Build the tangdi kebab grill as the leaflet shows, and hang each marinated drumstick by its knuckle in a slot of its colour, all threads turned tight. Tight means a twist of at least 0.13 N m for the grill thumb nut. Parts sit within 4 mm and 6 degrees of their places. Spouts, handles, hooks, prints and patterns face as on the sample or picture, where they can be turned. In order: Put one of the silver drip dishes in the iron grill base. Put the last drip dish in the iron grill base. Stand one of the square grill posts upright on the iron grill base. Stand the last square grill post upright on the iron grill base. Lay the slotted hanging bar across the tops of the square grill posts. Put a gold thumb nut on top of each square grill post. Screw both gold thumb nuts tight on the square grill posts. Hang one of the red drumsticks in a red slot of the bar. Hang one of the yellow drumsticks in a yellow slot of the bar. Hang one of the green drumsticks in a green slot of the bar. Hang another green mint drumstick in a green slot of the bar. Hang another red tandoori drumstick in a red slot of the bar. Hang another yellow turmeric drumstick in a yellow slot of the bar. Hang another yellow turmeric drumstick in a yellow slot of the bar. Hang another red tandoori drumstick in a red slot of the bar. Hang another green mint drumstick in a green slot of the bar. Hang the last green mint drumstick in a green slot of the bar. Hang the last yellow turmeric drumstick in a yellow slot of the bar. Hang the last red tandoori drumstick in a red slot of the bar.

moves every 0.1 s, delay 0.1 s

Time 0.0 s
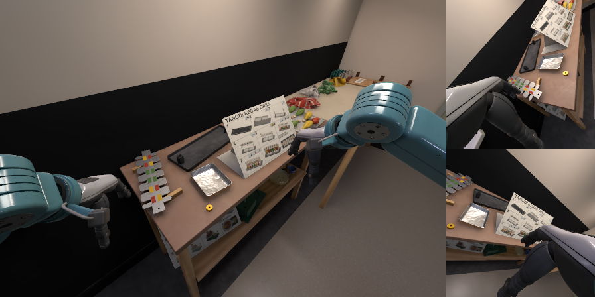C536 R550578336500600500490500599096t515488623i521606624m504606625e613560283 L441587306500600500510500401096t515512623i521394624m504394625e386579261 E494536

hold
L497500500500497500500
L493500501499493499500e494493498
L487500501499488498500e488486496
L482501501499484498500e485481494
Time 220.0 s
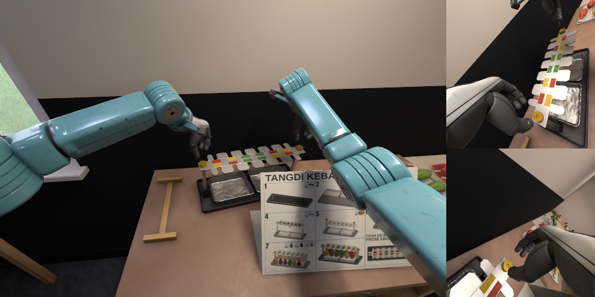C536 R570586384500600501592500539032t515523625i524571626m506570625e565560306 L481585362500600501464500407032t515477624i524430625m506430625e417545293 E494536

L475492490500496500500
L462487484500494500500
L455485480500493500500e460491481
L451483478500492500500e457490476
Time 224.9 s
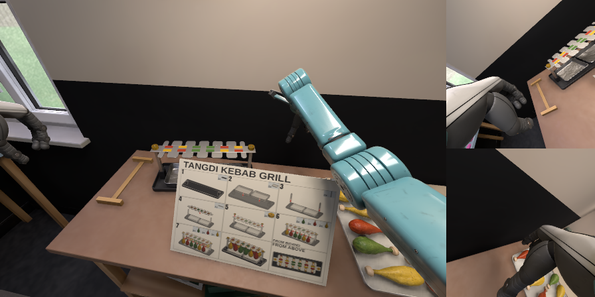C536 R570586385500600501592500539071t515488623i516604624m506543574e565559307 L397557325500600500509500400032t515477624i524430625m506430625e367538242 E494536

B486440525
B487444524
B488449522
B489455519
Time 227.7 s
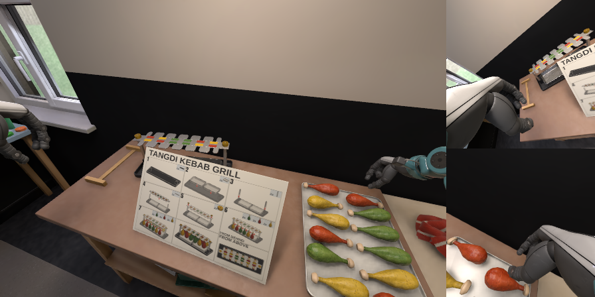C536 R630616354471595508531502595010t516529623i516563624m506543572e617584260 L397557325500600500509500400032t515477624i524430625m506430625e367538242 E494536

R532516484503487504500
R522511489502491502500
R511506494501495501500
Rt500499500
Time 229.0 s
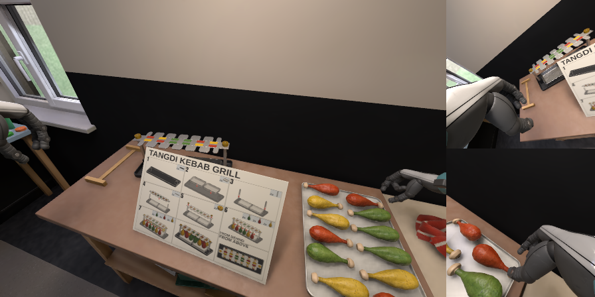C536 R641621349466594506518500598020t515522625i515571626m506543575e618582261 L397557325500600500509500400032t515477624i524430625m506430625e367538242 E494536

hold
hold
R500509500
R500520500500500499500
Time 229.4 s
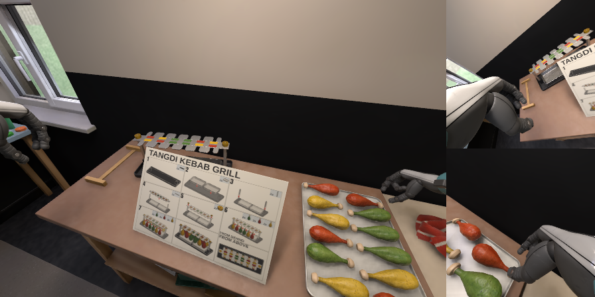C536 R641622349466594506518500598020t515522625i515571626m506543575e618582261 L397557325500600500509500400032t515477624i524430625m506430625e367538242 E494536

R501526500
R501527500
R500525501
R500522501
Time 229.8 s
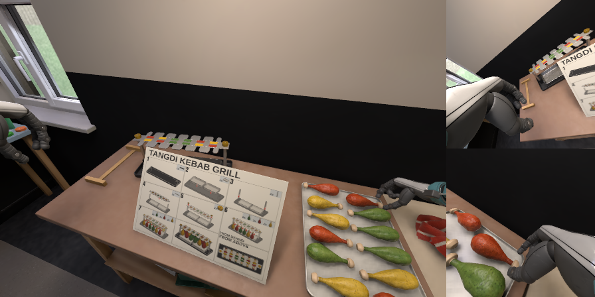C536 R641633349467594506518500598020t515522625i515571626m506543575e615584263 L397557325500600500509500400032t515477624i524430625m506430625e367538242 E494536

R500514500
hold
hold
R500501500499499500500t500504500i500497500
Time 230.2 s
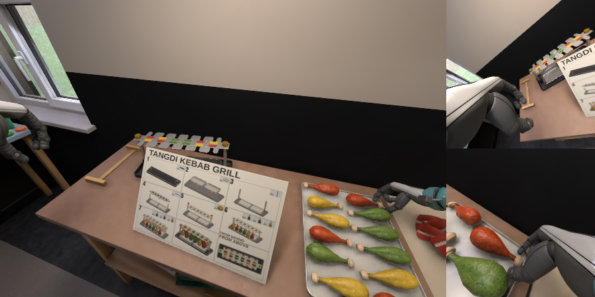C536 R641636349467594506518500598020t516522625i515571626m506543575e614585264 L397557325500600500509500400032t515477624i524430625m506430625e367538242 E494536

Rt500506500i500494500
R500501500500500500500
Rt500505500i500494500
Rt499505500i500494500
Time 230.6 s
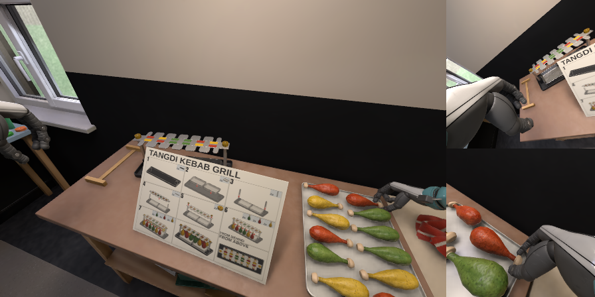C536 R641636349467594506517500599012t516527625i515566626m506543574e614584265 L397557325500600500509500400032t515477624i524430625m506430625e367538242 E494536

Rt499505500i500494500
Rt499505500i500493500
Rt500503499i501496499
Rt500507497i501493497m500500498
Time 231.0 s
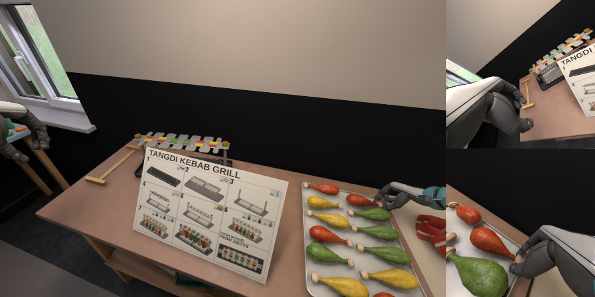C536 R641636349467594506517500599008t516529625i515562626m506543575e614584265 L397557325500600500509500400032t515477624i524430625m506430625e367538242 E494536

Rt500509497i501491497m500500497
R500500500500500499500i501492497
R499493500499500496500t500509498i501492498m500500497
R498484500499500492500t500508498i501493498m500500497
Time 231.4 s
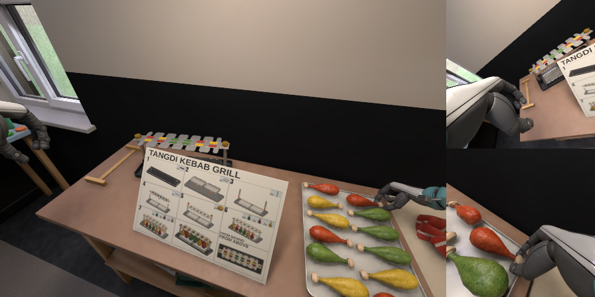C536 R641636349469595505517500599007t515530624i515561625m506543572e615585263 L397557325500600500509500400032t515477624i524430625m506430625e367538242 E494536

R495473501498500488500t500506499i500496499m500500497
R492467502497500485500i501495499m500500497
R489464502497500484500t501507498i501494498m500500497
R488464502498500483500t501508498i501493498m500500497
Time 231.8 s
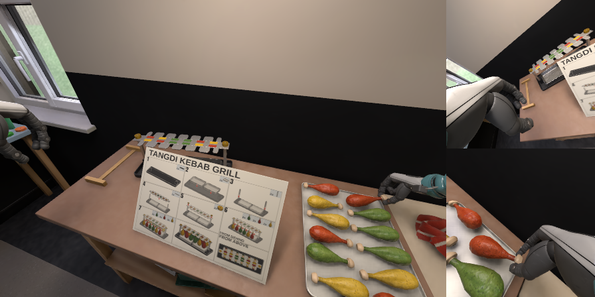C536 R639623349489599502517500598008t515530624i515562626m506544568e619583257 L397557325500600500509500400032t515477624i524430625m506430625e367538242 E494536

R486464503497500483500t501509498i501492498m500500497
R485465503497500483500m500500497
R484465503497500483500i501492498
R485467503497500483500m500501498
